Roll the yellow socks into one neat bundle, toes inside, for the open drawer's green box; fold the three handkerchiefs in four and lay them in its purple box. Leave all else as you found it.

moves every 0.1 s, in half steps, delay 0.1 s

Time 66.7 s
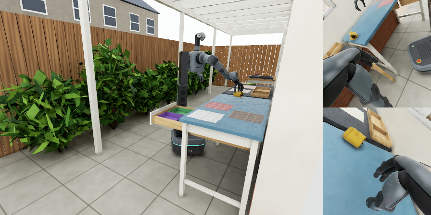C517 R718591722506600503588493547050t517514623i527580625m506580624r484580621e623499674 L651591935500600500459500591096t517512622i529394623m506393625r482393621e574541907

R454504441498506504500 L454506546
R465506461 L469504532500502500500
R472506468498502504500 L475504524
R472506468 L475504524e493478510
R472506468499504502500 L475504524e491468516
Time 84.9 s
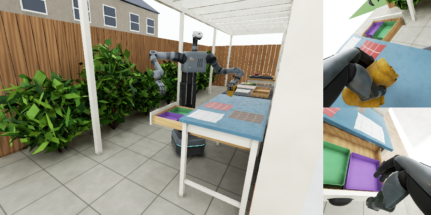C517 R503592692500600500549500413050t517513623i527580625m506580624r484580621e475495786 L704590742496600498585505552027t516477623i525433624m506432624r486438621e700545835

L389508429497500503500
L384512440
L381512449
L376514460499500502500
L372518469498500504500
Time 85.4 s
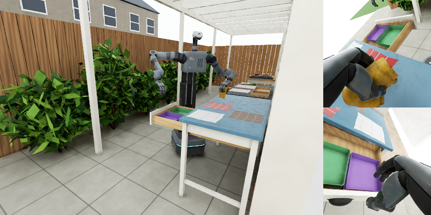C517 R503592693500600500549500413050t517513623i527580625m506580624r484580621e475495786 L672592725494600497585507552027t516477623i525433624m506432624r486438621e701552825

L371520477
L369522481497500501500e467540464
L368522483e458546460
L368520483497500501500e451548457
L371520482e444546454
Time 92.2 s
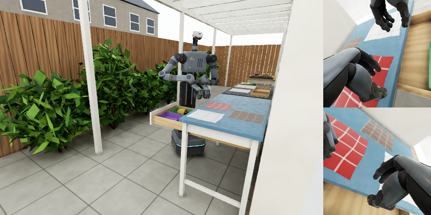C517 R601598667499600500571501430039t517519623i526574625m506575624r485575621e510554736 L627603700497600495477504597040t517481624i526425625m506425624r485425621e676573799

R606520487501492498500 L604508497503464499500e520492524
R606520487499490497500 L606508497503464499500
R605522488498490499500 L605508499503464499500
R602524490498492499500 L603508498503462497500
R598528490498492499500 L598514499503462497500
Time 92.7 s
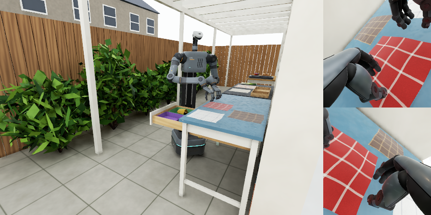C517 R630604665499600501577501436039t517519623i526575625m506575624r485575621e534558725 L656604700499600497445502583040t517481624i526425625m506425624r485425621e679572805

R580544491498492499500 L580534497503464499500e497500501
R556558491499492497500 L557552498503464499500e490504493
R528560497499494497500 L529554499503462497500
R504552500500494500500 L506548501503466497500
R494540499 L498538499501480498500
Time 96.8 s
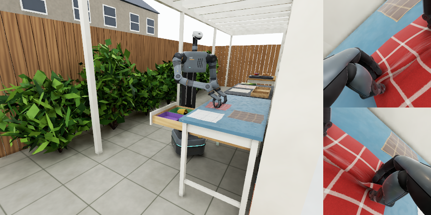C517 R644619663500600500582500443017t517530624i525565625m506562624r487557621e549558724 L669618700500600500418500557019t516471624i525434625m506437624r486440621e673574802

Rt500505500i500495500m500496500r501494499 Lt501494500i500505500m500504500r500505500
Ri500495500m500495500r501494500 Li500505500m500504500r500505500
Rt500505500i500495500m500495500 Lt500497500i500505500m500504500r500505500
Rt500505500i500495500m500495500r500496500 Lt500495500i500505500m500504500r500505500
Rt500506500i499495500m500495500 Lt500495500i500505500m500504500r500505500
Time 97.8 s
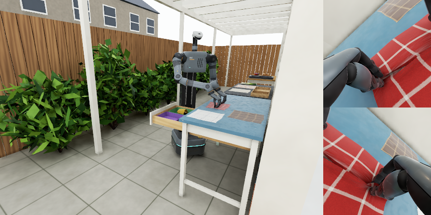C517 R644619663500600500582500443000t516537625i524553625m506552626r487547621e549558724 L669618700500600499418500557000t517462625i524445626m506447625r487452621e673574802

Rt502521493i499489496m500494497 Lt500491497i499506498m500503498
Rt503528490i499487495m500493496 Lt501483494i499511496m500504497
Lt502475490i499516494m500506496
Lt503474489i499516493
Ri499486494 Lt503474490i499516494
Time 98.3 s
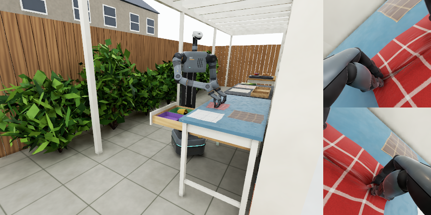C517 R644619663500600500582500443000t516538625i524553625m506552626r487547621e549558724 L669618700500600499418500557000t517460624i524446626m506447625r487452621e673574802

Rm500491496 L501510503
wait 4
R498510499
L502508501
hold
R498508499
hold
hold
hold
L501506503
R499506497
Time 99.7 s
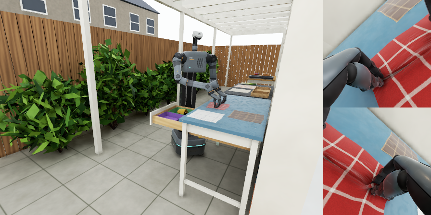C517 R644619663500600500582500443000t516538625i524553625m506552626r487547621e549558724 L669618700500600500418500557000t516460625i524446626m506447625r487452621e673574802

L502504501
R498504499 L502502501
R498500499 L502500501
R498492499 L500492500
R498486499 L499486502
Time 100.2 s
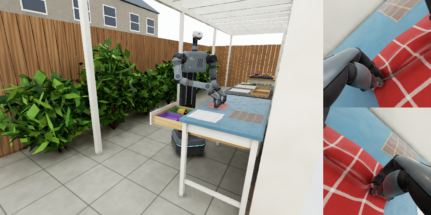C517 R644618663499600500582501443000t516538625i524553625m506552626r487547621e549558724 L669617700500600500418500557000t516460625i524446626m506447625r487452621e673574802

R498490499 L499490502
R501496498
hold
hold
L500496500t503475490
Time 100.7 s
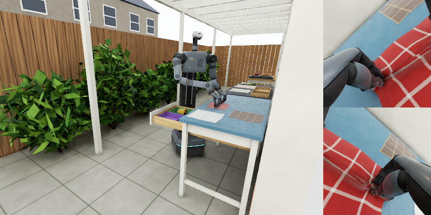C517 R644617663499600500582501443000t516538625i524552625m506552626r487547621e548558723 L669615700500600500418500557000t516460625i524446626m506447625r487452621e672574802

L499492502499500497500t502485494i499508497m500501498r499494501
L497492503t501504498i501493499m500489499r498483502
L497494503t500517500i501485500m500484500r498482500
L497494501t500520499i502483499m500487499r498483499e507498499
L497496501t500517500i501486499m500489500
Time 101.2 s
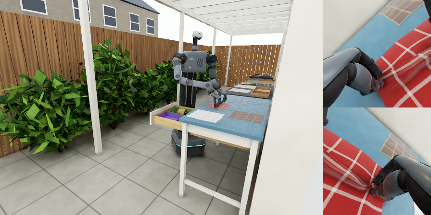C517 R644617663499600500582501443000t515539625i524552625m506552626r487547621e548558723 L669613700501600500418501557026t517475624i525432625m506433624r486433621e673574802

L497498501t500507499i501494499r499493499
Lt500501500
L497502501
L497506501
L497508503
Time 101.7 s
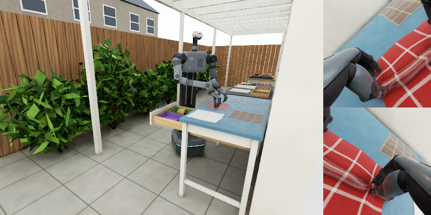C517 R644617663499600500582501443000t515539625i524552625m506552626r487547621e548558723 L668613701501600500418501557034t517478624i526428624m506428624r485428621e673574802

L498510504
L499516502
L500524500
L500524500
L500520500
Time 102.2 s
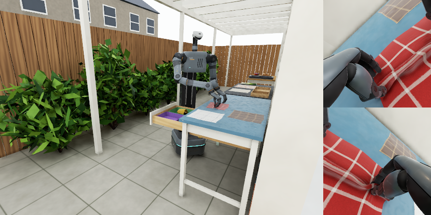C517 R644617663499600500582501443000t515539625i524552625m506552626r487547621e548558723 L668617701501600500418501557034t517478624i526428624m506428624r485428621e673574803

L500514500
L500512500t500496500i500502500m500502500r500502500
L502510501t500494500i500504500m500505500r500504500
hold
L504510500t501495500i500504500m500505500r500504500
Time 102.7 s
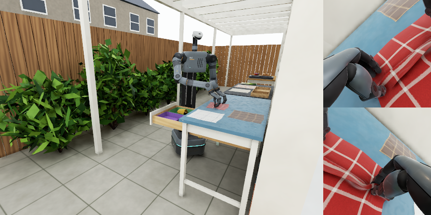C517 R643616663500600500582500443000t515539625i524552625m506552626r487547621e548558723 L668618701500600499418501557028t516476624i526431624m506432624r485431621e673574803

L505510498t501495500i500504500m500505500r500504500
Lt501495500i500504500m500505500r500504500
L504510500t501494500i500504500m500505500r500504500
L504510500t501494500i500504500m500505500r500504500
L505508498t501493499i500504500m500505500r500504500
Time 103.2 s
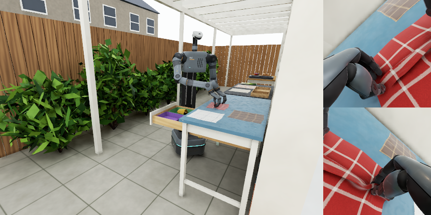C517 R643617663500600500582500443000t515539625i524552625m506552626r487547621e548558723 L668618700500600500418500557017t516472624i525437625m506439624r486437621e673574803

Lt501493499i500504500m500505500r500504500
L504506500t500493499i500505500m500505500r500504500
L504506500i500505500m500505500r500504500
Lt500496500i500505500m500505500r500504500
L503504499t500496500i500505500m500505500r500504500
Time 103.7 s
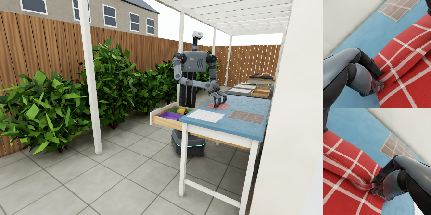C517 R644617663499600500582501443000t515539625i524552625m506552626r487547621e549558723 L669618700500600500418501557003t516465624i524444625m506447625r487443621e673574802

Li500505500m500505500r500504500
L502502501t500495500i499506500m500505500r500504500
L502500501t501494500i499506500r500505500
L500492500i500506499r500505500
L500484500t501494498m500503498r500505500
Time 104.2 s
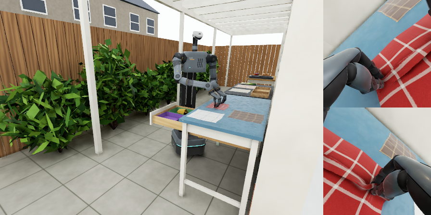C517 R644617663499600500582501443000t515539625i524552625m506552626r487547621e549558723 L669617700501600500418501557000t516463625i524448625m506450626r487449621e673574802

L500488500t502485495i499509497m500506497
Lt503478492i499513495m500508496
Lt503475490i499515494m500508496
Lm500508496
hold
R500496500 L501494498
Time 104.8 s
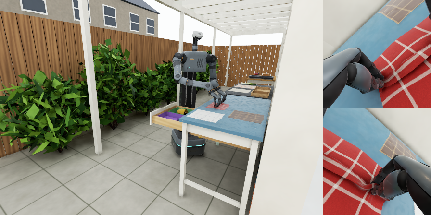C517 R644617663499600500582501443000t515539625i524552625m506552626r487547621e548558723 L669615700501600500418501557000t516462624i524450625m506451625r487452621e673574802

R503486499 L501486498
R503474497 L503476497
R503468497 L503468497
R504470500 L503470497
R503478499 L503478497
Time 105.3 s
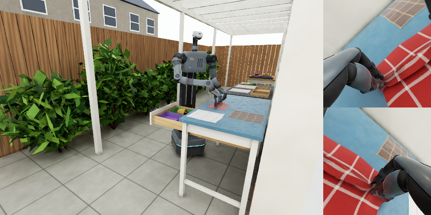C517 R645609662500600500582500443000t515539625i524552625m506552626r487547621e548556722 L670608699501600499418501557000t516462624i524450625m506451625r487452621e673574801

R503490499 L503488499
L500498500
R500502500
hold
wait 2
R508484497 L506482496e510498491
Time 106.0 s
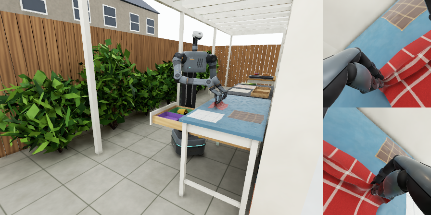C517 R645608662499600500582501443000t515539625i524552625m506552626r487547621e548556721 L670607699501600500418501557000t516462624i524450625m506451625r487452621e673574801

R517462492 L517462490
R537440481499500497500 L537442479
R553430473 L554430471
R565434465 L566434463
R570450463 L571448461498500499500
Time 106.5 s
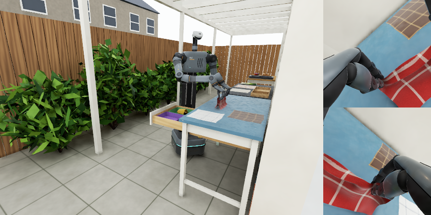C517 R654594658501600500582499443000t515539625i524552625m506552626r487547621e558549715 L679593695501600500418501557000t516462624i524450625m506451625r487452621e677573793

R563472466498500499500 L564472467
R548490475 L551492476
R525500487 L527498488
L506500496499500497500
hold
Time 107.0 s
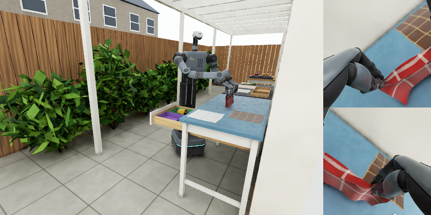C517 R667589651501600500582499443000t515539625i524552625m506552626r487547621e570541713 L693587688501600499418501557000t516462624i524450625m506451625r487452621e681572788

L498502499
R498502499498500499500
R502502501 L502502501
hold
hold
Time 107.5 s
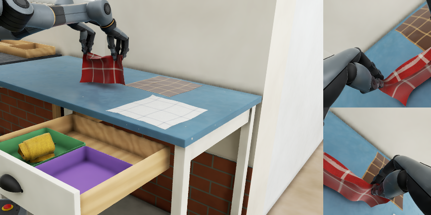C519 R454567614501600501561498580000t515539625i524552625m506552626r487547621e389521519 L418566641501600502439502420000t516462624i524450625m506451625r487452621e318550634

hold
hold
hold
hold
hold
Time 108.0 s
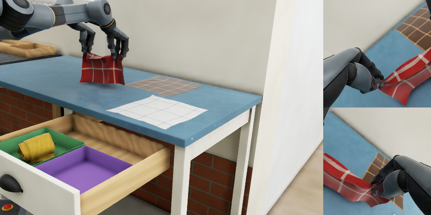C519 R454567614501600501561498579000t515539625i524552625m506552626r487547621e389521519 L418566641501600502439502420000t516462624i524450625m506451625r487452621e318550634

hold
hold
hold
R492510488e501506481 L490510488e492500503
R480518475 L480520473
R470526461 L469526463
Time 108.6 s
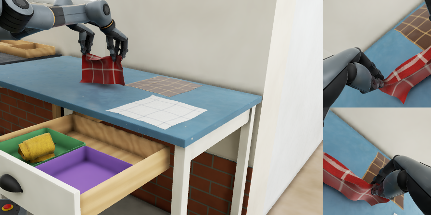C519 R452569611501600501561498579000t515539625i524552625m506552626r487547621e388523515 L416568638501600502440502420000t516462624i524450625m506451625r487452621e316551633

R464530454 L464530454
R463532452 L461532451
R462534453 L461534451
R463538456505500498500 L464538454506500496500
R463542456512500492500 L463542456512500492500
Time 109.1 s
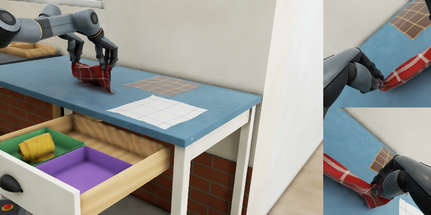C519 R442579597504600504561494579000t515539625i524552625m506552626r487547621e382533500 L406577624504600505440506420000t516463624i524450625m506451625r487452621e305552628

R465544457517498489500 L463544456515502489500
R467546457518500487500 L465546457516502487500e461494502
R467548457518500486500 L464550459516500485500e467494502
R466550459518500486500 L466550461518500486500
R466546459518500486500 L466546459518500487500
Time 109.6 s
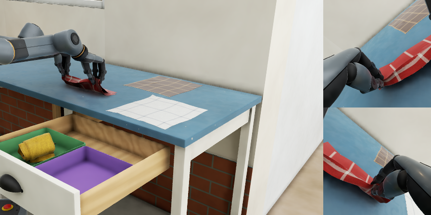C519 R433591586516596521558473577000t515539625i524552625m506552626r487547621e365544484 L397589613516596522442527423000t516463624i524450625m506451625r487452621e295551627

R466540459518500487500 L466542459516500487500
R471528463518500487500 L469530463516500485500
R477518470518500487500m500491495 L475516469516502487500m500507496
R486508482510500491500t503516494i500494497m500498497r499506501 L484508481511502494500t503484494i500504498m500500498r500494501
R493504491503500497500t502498498i501508500m500511500r499512501 L493504491t501501498i501491500m500488499r499487501
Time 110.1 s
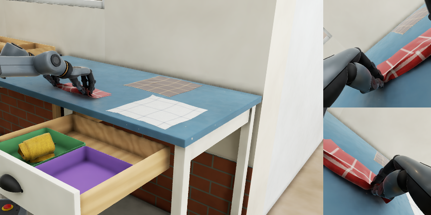C519 R428596578525591533555458572000t515539625i524552625m506553626r487548621e348548476 L391594605526591534445542428000t516462624i524450625m506451625r487451621e293551625

R498502495t502485499i502516501m500515499r498521501 L497504497t501513499i502482501m500482501r498482501
R496504494t502482500i502518500r499515500 L497504497t501516500i502484499m500480500r498482500
R496504494m500511499r499509499 L496502494i502484499m500487500r499489499
R495502496t500493500i501506499m500506500r499506499 L494500493t500507500i501492499r499494499
R495502496m500503500 L496502494t500502500i500496500
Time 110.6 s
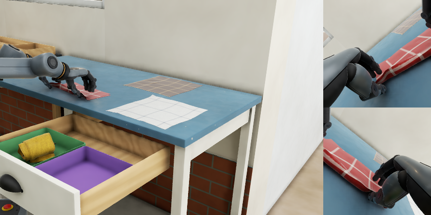C519 R426596577525591534555458572031t517523624i526571625m506570624r486568621e347548475 L390594604526591534445542428031t517477624i526430624m506430625r485430621e292551624

R496500494t500501500i500499500r500503500 L496500494
R493490491t500495500i500505500m500505500r499506500 L495490492t500506500i500495500m500494500r499494500
R491474490497500501500t500491500i501509500m500509500r499510500 L492474488497500501500t500509500i501491500m500491500r499490500
R496450494488500508500r499509500 L495450492488498508500e493498497
R503432503478500517500 L502432501478498517500
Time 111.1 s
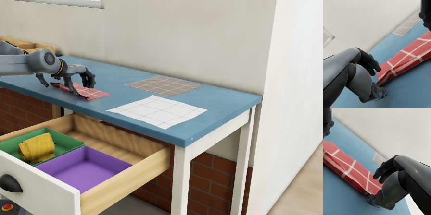C519 R425589575523592530556462574046t517516624i526578625m506578625r485579621e349546470 L389588602523593530444538426046t517485624i526422624m506422625r485421621e291550623

R509436510472500522500 L511434511475500520500
R510452512475500520500 L514450514475500520500
R507472509484500513500 L509472510484500513500
hold
hold
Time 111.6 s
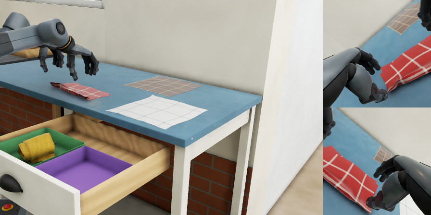C519 R426578576510599514560483578049t517514624i527580625m506580625r484580621e364539472 L390577604510599513440517422049t517486624i527420624m506420625r484420621e291551620

hold
R498506510498478499500 L502500516499524502500
R495510524494458500500 L504498536500548506500
R492510538494452500500 L505496553500556506500e470458602
R487510544494450500500 L505494564498556506500e471444609
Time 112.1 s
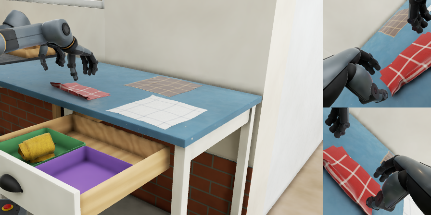C519 R424579581507599513539486591049t517514624i527580625m506580625r484580621e374533472 L391576610510599511420515442049t517486624i527420624m506420625r484420621e287546634

R487512544494450500500 L505492566498556506500
R487512544496450500500 L505490564498556506500
R487514544496450500500 L507490565498556506500
R487516544494452500500 L507490565497554507500
R488522543494452500500 L507490565497554507500
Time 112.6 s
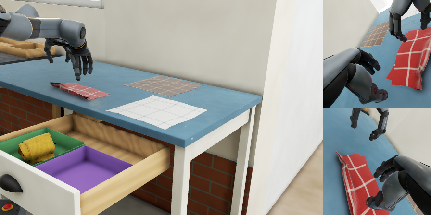C519 R420583593503600509492492599049t517514624i527580625m506580625r484580621e389522485 L392573628508600505401509492049t517486624i527420624m506420625r484420621e281523661

R488528538494450500500 L507490567498556506500
R491536529494450500500 L507490567498556506500
R495540519496452500500 L509488561498552506500
R496534509496462499500 L510490547499542504500e563366537
R499524502496472499500 L507494533499534504500e558402516
